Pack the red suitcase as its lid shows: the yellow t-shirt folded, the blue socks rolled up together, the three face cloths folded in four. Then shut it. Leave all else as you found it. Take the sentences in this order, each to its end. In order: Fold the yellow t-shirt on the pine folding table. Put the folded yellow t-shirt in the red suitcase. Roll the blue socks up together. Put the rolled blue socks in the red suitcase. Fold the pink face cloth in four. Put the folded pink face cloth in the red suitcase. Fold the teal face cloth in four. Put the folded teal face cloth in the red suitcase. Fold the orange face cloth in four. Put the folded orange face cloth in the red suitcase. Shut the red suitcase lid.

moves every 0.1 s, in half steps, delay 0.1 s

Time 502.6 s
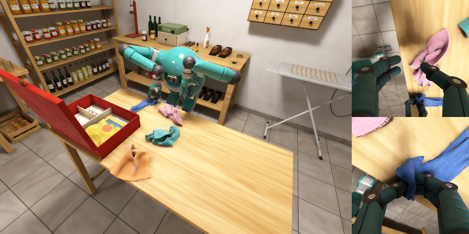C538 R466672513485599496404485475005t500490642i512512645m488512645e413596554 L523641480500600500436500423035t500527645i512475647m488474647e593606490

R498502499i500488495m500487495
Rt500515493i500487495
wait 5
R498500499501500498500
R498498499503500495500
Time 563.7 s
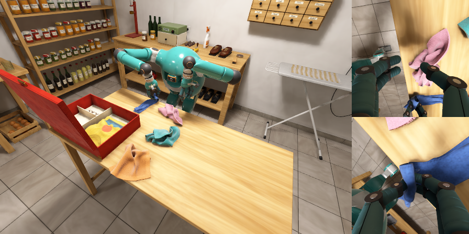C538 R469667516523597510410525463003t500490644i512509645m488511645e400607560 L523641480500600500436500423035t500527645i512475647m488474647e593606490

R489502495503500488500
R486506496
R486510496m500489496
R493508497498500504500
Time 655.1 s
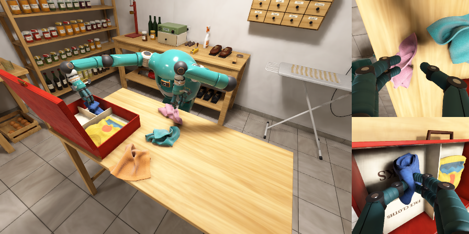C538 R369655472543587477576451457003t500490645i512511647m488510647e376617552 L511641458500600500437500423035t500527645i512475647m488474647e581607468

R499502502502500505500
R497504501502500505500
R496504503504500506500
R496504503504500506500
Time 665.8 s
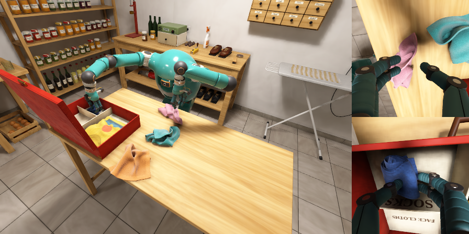C538 R375666469489599506586513451027t500477645i512522646m488521647e386613539 L511641458500600500437500423035t500527645i512475647m488474647e581607468

hold
hold
hold
hold
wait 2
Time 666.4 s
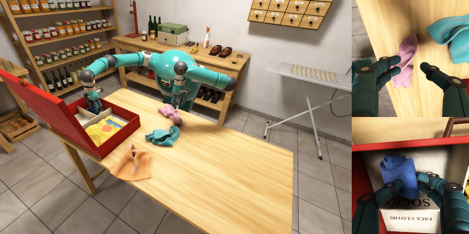C538 R376666469492600504587509451026t500477645i512521646m488521647e385613540 L511641458500600500437500423035t500527645i512475647m488474647e581607468

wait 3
R502500501499500497500
hold
R500500500497500496500
R501500498497500496500
R501500498498500495500
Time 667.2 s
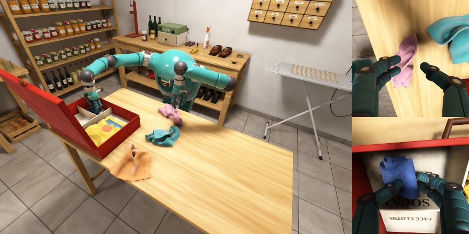C538 R376666469494600503587507451026t500477645i512521646m488521647e385613541 L511641458500600500437500423035t500527645i512475647m488474647e581607468

R503498499498500495500
R502498501497500496500
R500498500497500496500
R501500498498500495500
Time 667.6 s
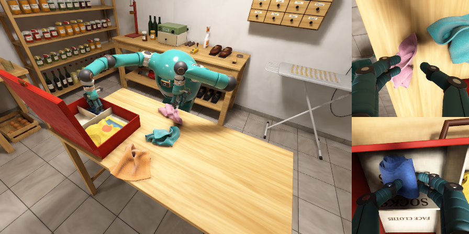C538 R376665468497600501587503451026t500477645i512521646m488521647e384613542 L511641458500600500437500423035t500527645i512475647m488474647e581607468

R501500498498500495500
R503500499497500496500
R502498501497500496500
R503498499497500496500
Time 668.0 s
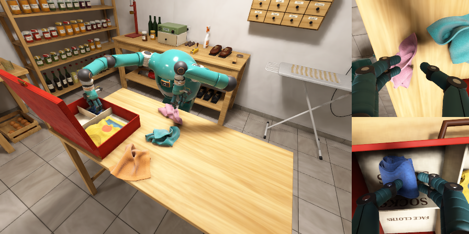C538 R377665468500600500587500451026t500477645i512521646m488521647e384614542 L511641458500600500437500423035t500527645i512475647m488474647e581607468

R501500498498500495500
R500500500498500495500
R502500501497500496500
R503500499497500496500
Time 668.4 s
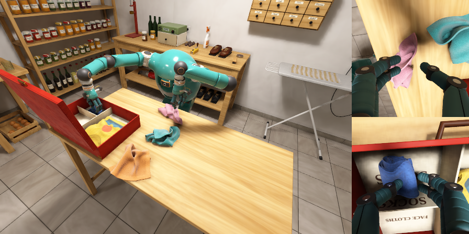C538 R377665468504600498587496451026t500477645i512521646m488521647e383614543 L511641458500600500437500423035t500527645i512475647m488474647e581607468

R501500498498502495500
R500500500498500495500
R502500501497500496500
R502498501497500496500
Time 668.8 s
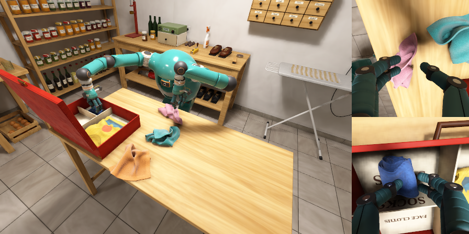C538 R378665468507600496587492451026t500477645i512521646m488521647e382614544 L511641458500600500437500423035t500527645i512475647m488474647e581607468

R501498498498500495500
R501500498498500495500
R503500499497500496500
R503500499495500496500
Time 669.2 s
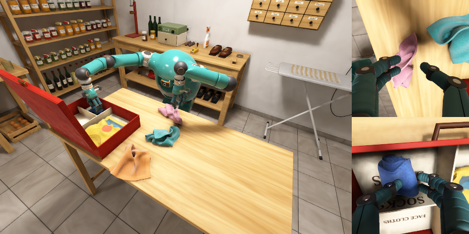C538 R378665468510599495586489451026t500477645i512521646m488521647e382615544 L511641458500600500437500423035t500527645i512475647m488474647e581607468

Rt500496500i500504500m500504500
R502500501498500495500t500495500
R502500501498500495500
R500500500t500497500
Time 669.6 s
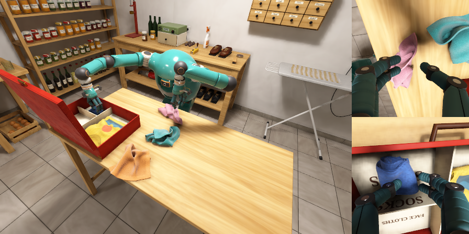C538 R379665468513599492586485451032t500474645i512523646m488523647e381615545 L511641458500600500437500423035t500527645i512475647m488474647e581607468

R500500500499500497500m500501500
Rt500499501
Rt500500501
hold
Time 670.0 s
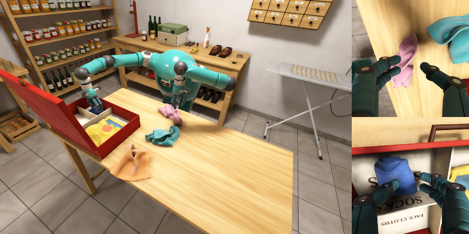C538 R379664468515599492586483451036t500472645i512525646m488525647e380616546 L511641458500600500437500423035t500527645i512475647m488474647e581607468

Rt500501500
Rt500501500
R501500498t500501500
R501494498t500501500
R503486499
R503480499501500503500
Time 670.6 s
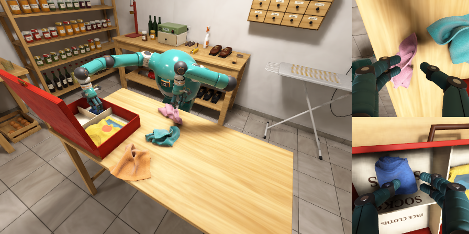C538 R379663467515599492586483451034t500473646i512525646m488525647e381615545 L511641458500600500437500423035t500527645i512475647m488474647e581607468

R503476499
R503474499502500505500
R503474499502500505500
R504474500502500505500
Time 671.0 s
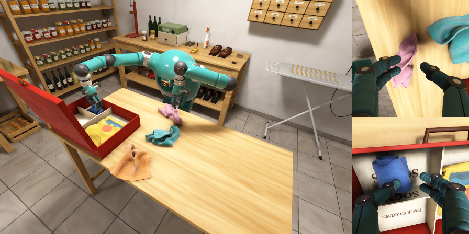C538 R379658467512599493586486451034t500474646i512525646m488525647e382613545 L511641458500600500437500423035t500527645i512475647m488474647e581607468

R504474500503500504500
R506474501503500504500
R506476501503500504500
R505474503503500504500e509480495
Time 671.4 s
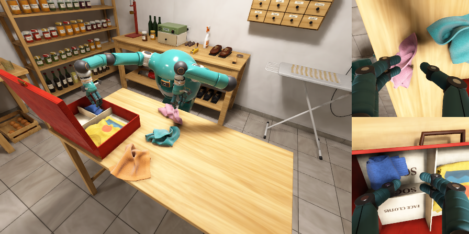C538 R380653467509599494586489451034t500474646i512525646m488525647e383610543 L511641458500600500437500423035t500527645i512475647m488474647e581607468

R504474502503500504500e510480498
R505474503e507478499
R505476503501500503500e506484496
R504478502501500503500
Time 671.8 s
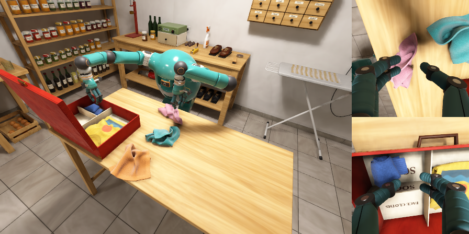C538 R381647468507600496587492451034t500474646i512525646m488525647e385605542 L511641458500600500437500423035t500527645i512475647m488474647e581607468

R504486502
R502494501
hold
hold
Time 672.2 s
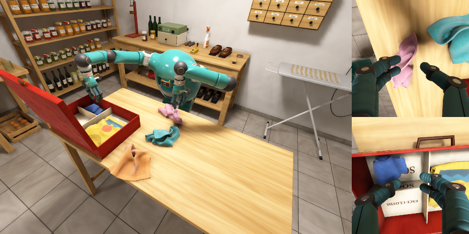C538 R382645468506600496587493451034t500474646i512525646m488525647e386604542 L511641458500600500437500423035t500527645i512475647m488474647e581607468

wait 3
R497500501501500503500t500505500i500496500m500496500
R493500501504500506500t500506500i500495500m500495500
R489500504506500507500t500506500m500495500
R489502506505500509500t500506500i500495500m500495500
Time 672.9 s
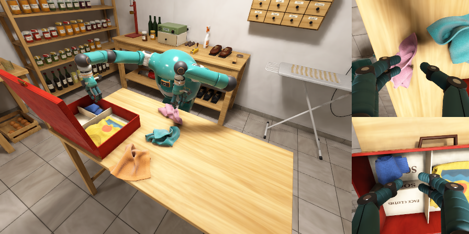C538 R380645468503600499587497451025t500479646i512521646m488521647e387604541 L511641458500600500437500423035t500527645i512475647m488474647e581607468

R487502505505500509500t500506500i500495500m500495500
R487504505505500509500t500506500i500495500m500495500
R488504503507500510500t500506500i500495500m500495500
R487506505507500510500t500506500i500495500m500495500
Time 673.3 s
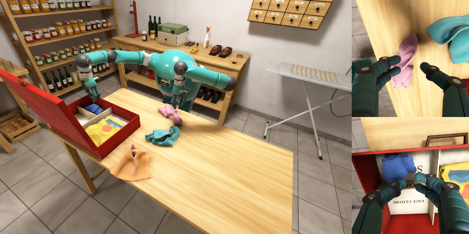C538 R378645469497600502587503451013t500485646i512516647m488516647e387603541 L511641458500600500437500423035t500527645i512475647m488474647e581607468

R489506506505500509500t500506500i500495500m500495500
R487506505505500509500t500506500i500495500m500495500
R487508505507500510500t500505500i500495500m500495500
R489508504507500510500i500495500m500495500
